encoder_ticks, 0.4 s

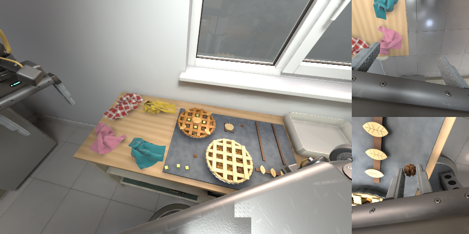R joints 57 102 -118 127 -33 -25 11, 129 -528 76, 0 0 -100, -100 4 0, 23. L joints 142 32 -119 119 -71 38 -143, 437 239 469, 1 0 -100, -70 71 0, 110. Torso joints 821. Base. Head -16 50. Camera 124 -21 732, 62 -18 -77, -28 -96 0
2699,3212,707,3495,1670,1758,2177,23,3661,2416,699,3403,1241,2476,421,110,821,0,0,2048,1866,2617

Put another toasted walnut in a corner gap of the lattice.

2700,3213,715,3498,1659,1760,2183,22,3661,2416,699,3403,1241,2476,421,110,821,0,0,2048,1865,2616
